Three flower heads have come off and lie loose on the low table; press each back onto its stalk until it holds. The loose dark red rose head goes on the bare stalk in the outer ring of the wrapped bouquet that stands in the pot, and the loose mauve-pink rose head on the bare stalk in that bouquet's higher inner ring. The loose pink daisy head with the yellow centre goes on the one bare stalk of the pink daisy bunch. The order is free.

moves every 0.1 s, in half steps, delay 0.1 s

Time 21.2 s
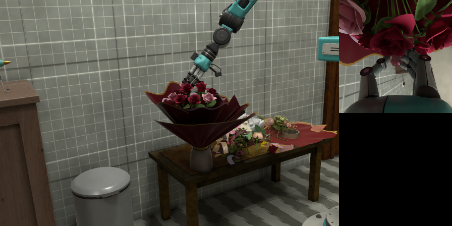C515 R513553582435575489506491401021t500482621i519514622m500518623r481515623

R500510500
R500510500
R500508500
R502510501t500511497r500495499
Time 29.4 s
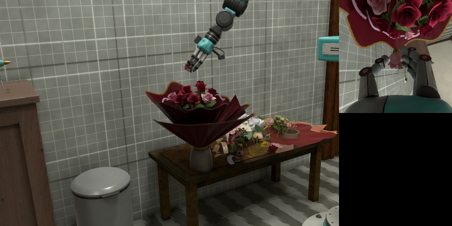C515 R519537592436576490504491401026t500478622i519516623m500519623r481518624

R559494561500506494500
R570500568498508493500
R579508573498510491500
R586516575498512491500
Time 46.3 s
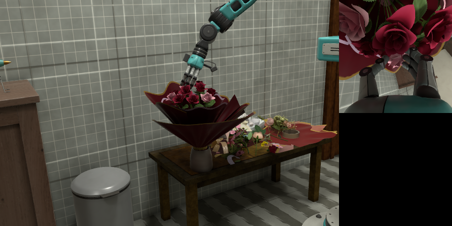C515 R511555583456587479503478402028t500479622i519519623m500521623r481519623

Rt500506498m500495499r500496499
Rt500507498i500497499
hold
Rt500506499
Ri500498500
hold
Rt500506498m500495499r500495499
Rt500512496i500494498m500491498r500492498
Rt500519493i500490497m500488497r500489497
Rr500489497
Rt500519492i500491497m500488496r500489497
hold
R500504500r500489497
R500506500t500517493m500489497
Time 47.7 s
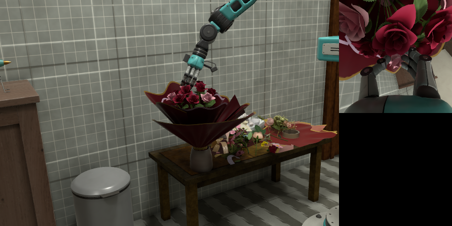C515 R512556583456587479503478402021t500483621i519516622m500518623r481516622

hold
hold
R502506501
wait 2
Rt500514495m500492498r500491497
hold
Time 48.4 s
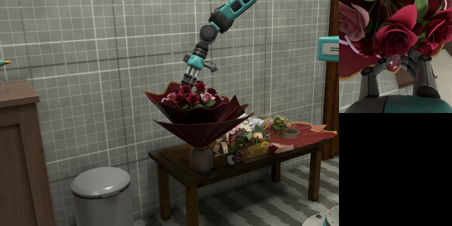C515 R511556583456587479503478402017t500485620i519515622m500517622r481515622

Rt500512495i500493498r500492497
Rt500511495m500493498
Rt500510496i500494498r500493498
hold
Rm500494499
R501508498
hold
hold
R502510501
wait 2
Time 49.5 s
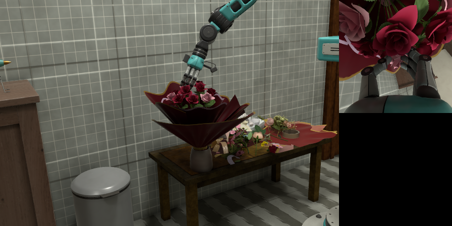C515 R511556583455587479503478402017t500485620i519515622m500517623r481515622

Rt500509497i500495498
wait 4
R502508499
R502506499
hold
R502504499
hold
R500502500
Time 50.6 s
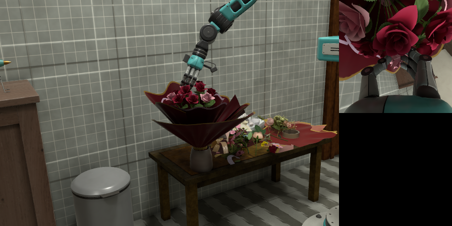C515 R511556583456587479503478402018t500484621i519515622m500517623r481515622

hold
Rt500511496i500493499m500492498r500492498
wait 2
R502502499t500510497i500494498m500493498
Rt500509497m500494498r500493498
R503502497i500495498
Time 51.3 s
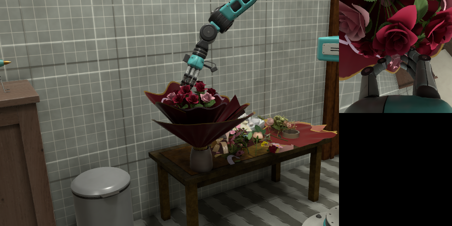C515 R512556583456587479503478402018t500484621i519515623m500517623r481515622

Rt500508497m500495498r500494498
R502502499i500496499m500495499
hold
hold
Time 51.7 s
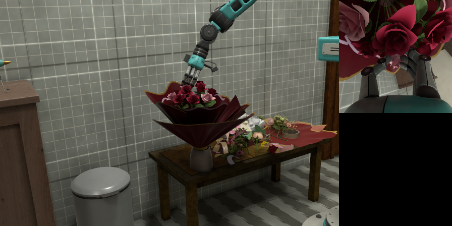C515 R512556583456587479503478402018t500484621i519515623m500517623r481515622

Rt500506498i500497499m500496499r500496499
Rt500502500i500499500m500499500r500499500
Rt500499500i500500499m500500499r500501500
Ri500501500m500501500
Rt500499500r500501500
Ri500501500m500501500r500501500
Rt500497500i500503500m500503500r500503500
Rt500493500i500509500m500507500r500508500
Rt500491500i500510500m500508500r500510500
Rt500493500i500507500m500505500r500510500
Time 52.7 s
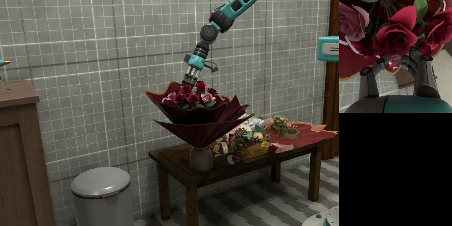C515 R512556583456587479503478402027t500479622i519519623m500521623r481519623

Rt500496500i500503500m500502500r500504500
Rt500499500r500500501
Rm500499500r500498500
hold
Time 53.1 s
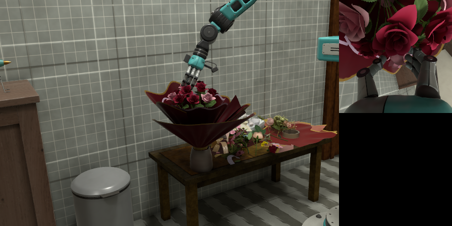C515 R512556583456587479503478402038t500473622i519526623m500526623r481527623

Rr500499500
hold
hold
hold
hold
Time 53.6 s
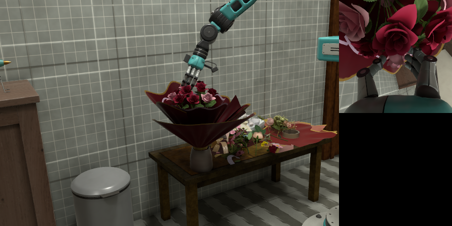C515 R512556583456587479503478402037t500473622i519526623m500525623r481525623

hold
Rt500503500i500497500m500496500r500497500
R499500498t500505500i500495500m500495500r500495500
Rm500494500
R499500498t500499500i500496500m500500499r500500499
Rt500503499i500501500m500498499r500499499
Rt500507498i500499500m500496499r500497499
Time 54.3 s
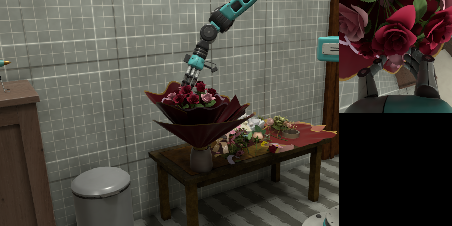C515 R512556582456587479503478402035t500474622i519521623m500523623r481524623

Rt500511497i500498499m500494499r500495499
hold
Rt500509498m500494499r500495499
Rm500493498r500494499
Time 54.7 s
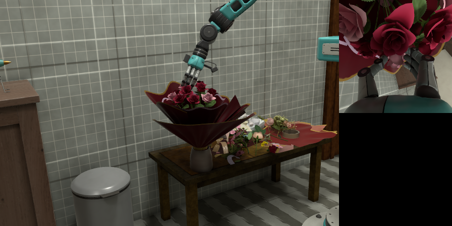C515 R512556582456587479503478402032t500476621i519519622m500523623r481523623

Ri500499500
R500498500m500492498
R500494500
R500488500
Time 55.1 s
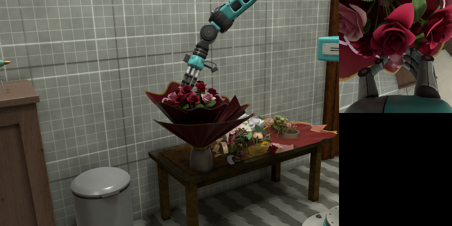C515 R512556582456587479503478402031t500477621i519519622m500523623r481522623

R502484501
R502480501
R502474501
R501470502
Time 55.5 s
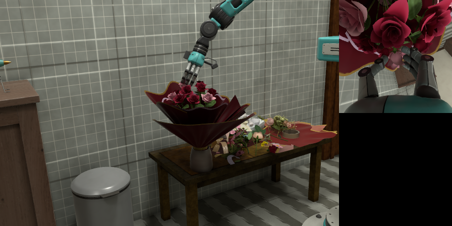C515 R512552582456587479503478402030t500477621i519518622m500522623r481521623

R503472503
R502478501
R500486500
R500492500
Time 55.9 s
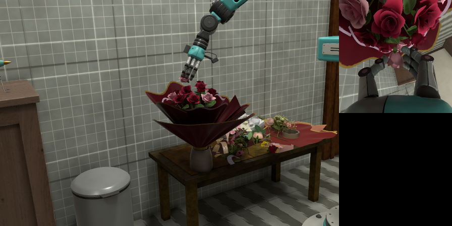C515 R512546583456587479503478402029t500478621i519518622m500522623r481521623

Rt500508498i500499500
hold
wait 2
Ri500499500m500493499r500495499
hold
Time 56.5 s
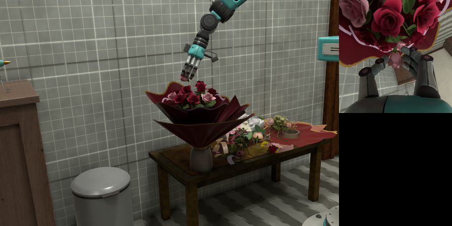C515 R512545583456587479503478402027t500479621i519517622m500521623r481520622

hold
hold
R507492510
R513482520500502500500
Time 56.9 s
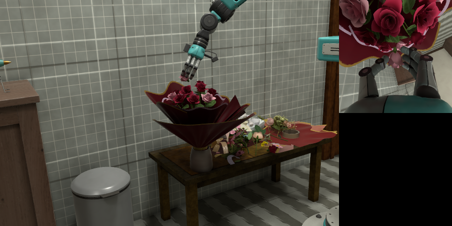C515 R513545583456587479503478402027t500479621i519517622m500521623r481519622

R521478527498504499500
R526480531498506499500
R532482539499510498500
R539488545499512498500
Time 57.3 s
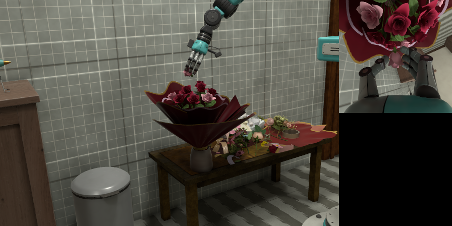C515 R518541589455587480499477403026t500479621i519517622m500520623r481519622

R546494551497518497500
R553500555495522496500
R562508558495526496500
R569516564495532496500
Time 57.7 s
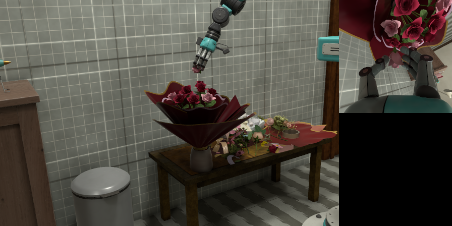C515 R528540601455588484485475404026t500479621i519517622m500520623r481519622

R577526566495538496500t500508498i500499500m500493499r500497500
R585532566495542496500
R595540567495546496500
R599546566495548494500
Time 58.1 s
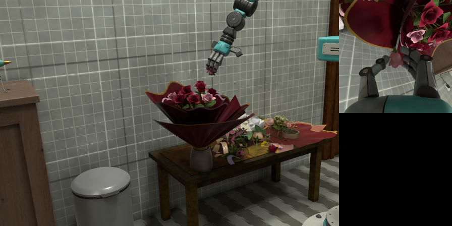C515 R546546616454588494456471415025t500480621i519516622m500520623r481519623

R608554565495552494500t500506498m500492498
R614560560495554494500t500505499m500494499
R617564555497554497500t500504500i500501501m500495499r500498500
R615566548499550498500t500503500
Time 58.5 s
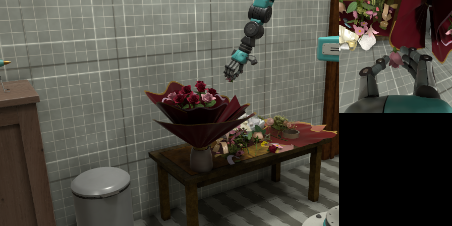C515 R571558631457590509426471440025t500480621i519516622m500520624r481518623

R615570542499548496500r500499500
R611572534499548496500t500502499i500501500m500496499
R606574529501544498500i500501500m500497499r500501500
R602576523502540499500t500501499
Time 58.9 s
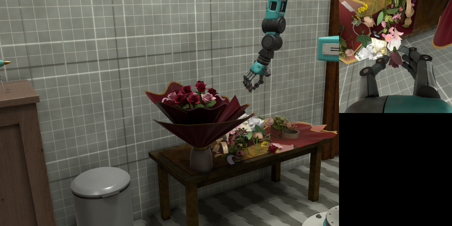C515 R596574640465591523408472471026t500479622i519517623m500520623r481518623

R592580514502536499500i500501500
R583584508501532498500r500499500
R574588505502528501500t500503499m500496499
R563588499502522501500t500505499i500499500r500497499
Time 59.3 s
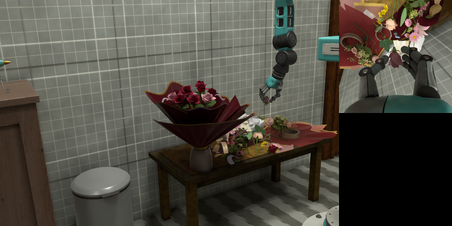C515 R616592643473591532404473496026t500478622i519518623m500520623r481519623

R556590495502518501500t500506499i500498500m500495499
R546590493502516501500
R539588488502512501500
R534588485500510500500t500505499m500496499
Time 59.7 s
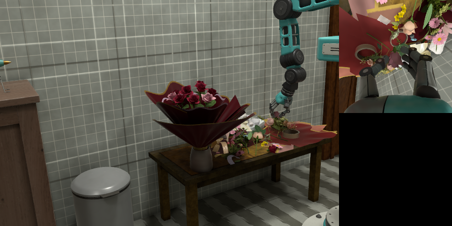C515 R627612642477590536404472509026t500479622i519517623m500520623r481518623

R528584483t500503499i500501500r500499500
R524578482500504500500t500502499m500497499
R518570480i500502500r500500501
R513558483
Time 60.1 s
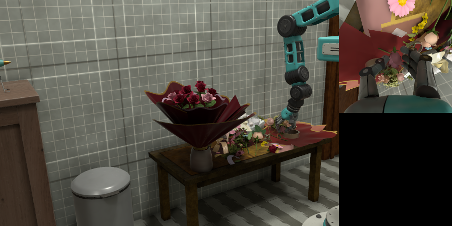C515 R633631639479590537405472514026t500479622i519517623m500520623r481518623

R507540490
R503524497t500503499r500499499
R500514500t500504499r500498499
R500510500i500499500m500496499
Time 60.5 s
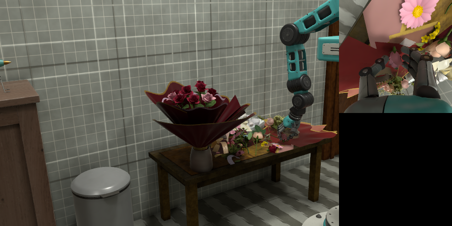C515 R635639637479590537405472514026t500479622i519518623m500520623r481519623

R500506500t500505499
R500504500m500495499
R500504500i500499500
hold
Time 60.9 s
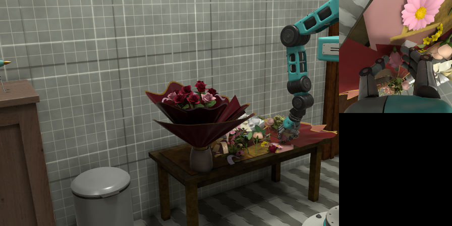C515 R635640637479590537405472513026t500479622i519517623m500520623r481518623

Rm500496499
Rt500504499
Rt500502500m500497500r500499500
Rt500501500m500499500
Rt500499500m500501500r500501500
Ri500501500
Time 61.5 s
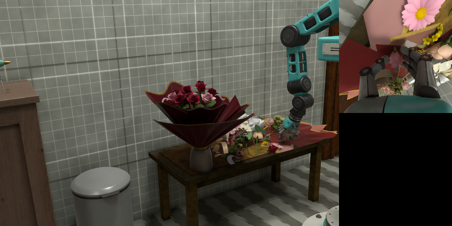C515 R635640637479590537405472513026t500479622i519517623m500520623r481519623

Rt500499500i500502500m500501500r500502500
Rt500499500m500501500
Rt500496500i500504500m500503500r500503500
Rt500492500i500509500m500506500r500507500
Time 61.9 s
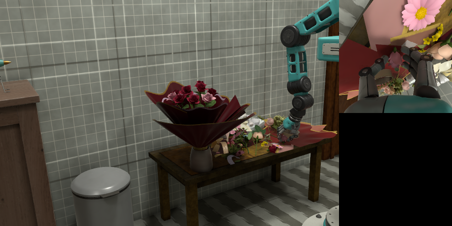C515 R635640637479590537405472513029t500477622i519518623m500522623r481520623

Rt500489500i500512501m500509500r500510500
Rt500488500i500513501m500511500r500512500
Ri500510500r500510500
Rt500495500
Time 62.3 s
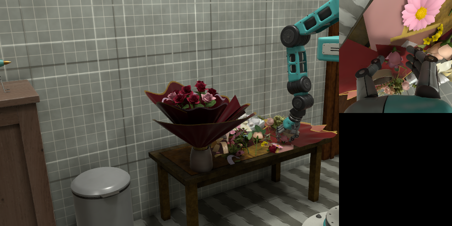C515 R635640637479590537405472513048t500468622i519530624m500531623r481530623

hold
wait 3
R500498500
hold
hold
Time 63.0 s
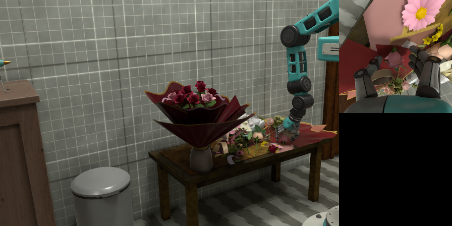C515 R635640637479590537405472513055t500465622i519534623m500534623r481535623

R500498500
R500496500
R500488500
R500478500
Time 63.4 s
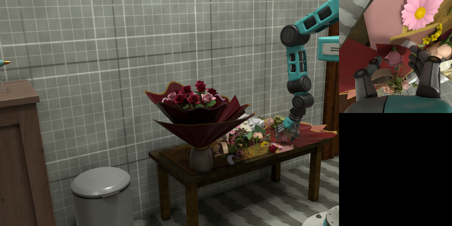C515 R635639637479590537405472513055t500465622i519534623m500534623r481535623

R501468498496498501500
R502464499489494503500
R505470506478490504500
R505480510472486504500
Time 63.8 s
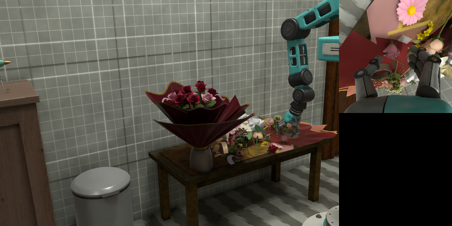C515 R635633637477592531405472512055t500465622i519534623m500534623r481535623

R507486512467482505500
R506490514467482507500
R506492514467484507500
R507496512467484505500
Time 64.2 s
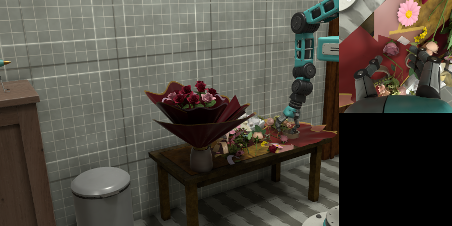C515 R636630639471596505405471507055t500465622i519534623m500534623r481535623

R505500512467482505500
R505504510469484506500
R506506508474488505500
R506506508478488504500
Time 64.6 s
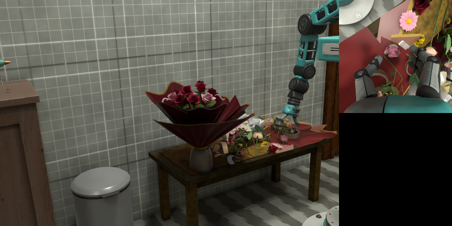C515 R637630641468592479405468503055t500465622i519534623m500534623r481535623

hold
R499500502496498501500
hold
hold
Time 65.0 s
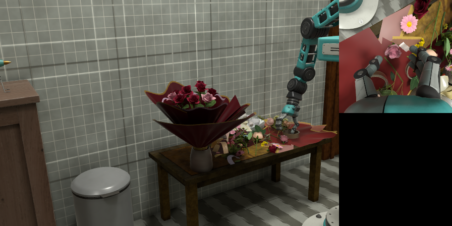C515 R638630642468590470406467501055t500465622i519534623m500534623r481535623

hold
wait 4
R499508498501506498500
R497516495499510496500
R493520494500514494500
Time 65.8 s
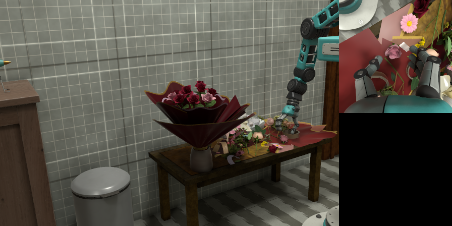C515 R638631641468590471405468504055t500465622i519534623m500534623r481535623

R492522493500518492500
R492524491500518492500
R493524494500514494500
R495520496499508496500
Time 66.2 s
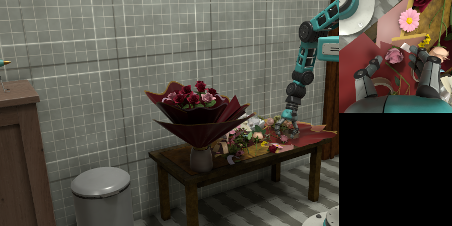C515 R636636640470592475405474516055t500465622i519534623m500534623r481535623

R497514495
R497508497
R498506499
R500504500
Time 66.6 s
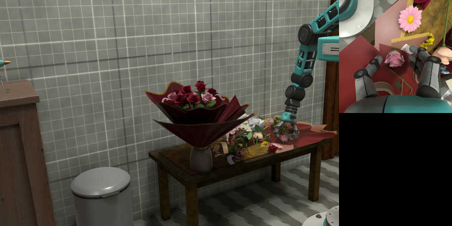C515 R635639639471592475405475518055t500465622i519534623m500534623r481535623

hold
hold
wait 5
R500500500501500504500t500501500i500499500m500499500r500499500
R500500500500498508500t500505500i500495500m500495500r500495500
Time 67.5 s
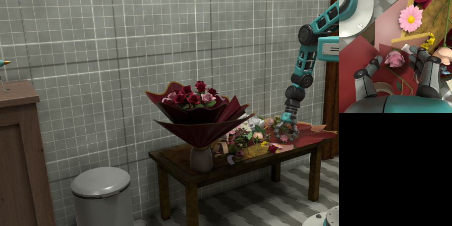C515 R635640639470592475405475518055t500465622i519534623m500534623r481535623

R500500500500498506500t500508500i500492500m500492500r500492500
Rt500511500i500489500m500489500r500489500
Rt500512500i500488500m500488500r500488500
Rt500503499i500499500m500498499r500498499
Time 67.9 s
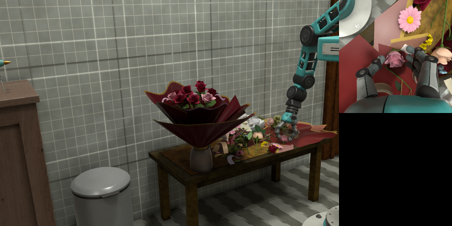C515 R635640639467591475406471517040t500472622i519526623m500526624r481527624

Rt500507498i500497499m500497499r500497499
hold
Ri500497500m500495500r500496500
Rt500505499i500498500m500495499
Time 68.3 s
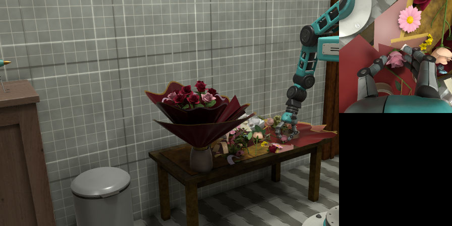C515 R635639639467591475406471517034t500475621i519523622m500525623r481525623

Rr500496499
Rr500496499
hold
hold
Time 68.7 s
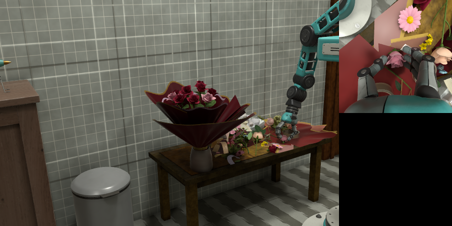C515 R635639639467591475406471517033t500476621i519521623m500524623r481523623

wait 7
Rt500505499i500499500m500495499
Rt500506499r500497499
Ri500498500
Rr500496499
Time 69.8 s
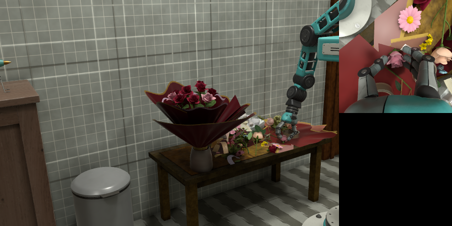C515 R635639639467591475406471517031t500477621i519521623m500523623r481523623

Rm500495499
hold
Rm500494499
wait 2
R500498500
R500494500
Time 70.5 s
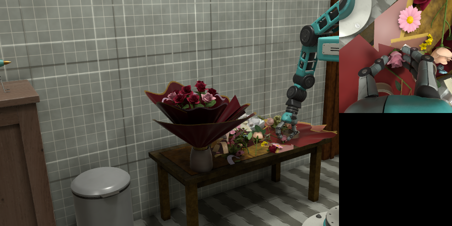C515 R635639639467591475406471517029t500478621i519519623m500522623r481521622

R499488502
R500486500
R500482500
R499478502
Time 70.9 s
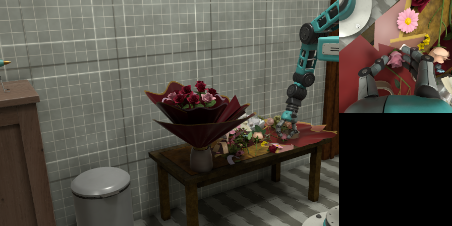C515 R635637639467591475406471518029t500478621i519519623m500522623r481521622

R500482500
R501486498
hold
R500498500
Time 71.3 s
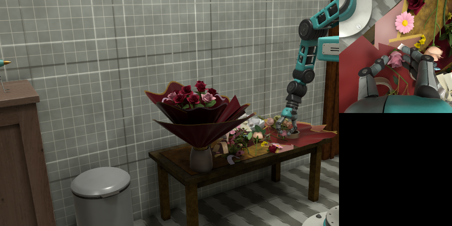C515 R635633639467591475406471517028t500478621i519519623m500522623r481521622

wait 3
Rt500505499i500499500r500498500
hold
Rm500495499
Rt500505499i500499500
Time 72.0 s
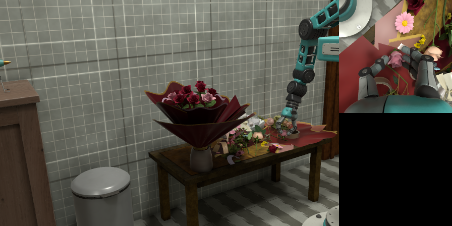C515 R635633639467591475406471517028t500479621i519519622m500521623r481520622

hold
R500496500t500505499m500494499r500497500
R499482504
R496460513
R492440521500498500500
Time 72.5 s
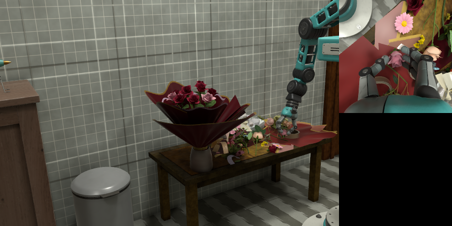C515 R635631640467591475406471517027t500479621i519518622m500521623r481520623

R489426524
R487418523500496500500
R481412522502492499500
R474406519504490499500
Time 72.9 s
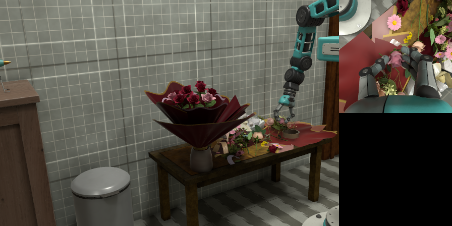C515 R633616644468591475406471516027t500479621i519518622m500521623r481519623

R468404516504488501500
R461402512506484500500
R452402507508482500500
R443402502510478501500
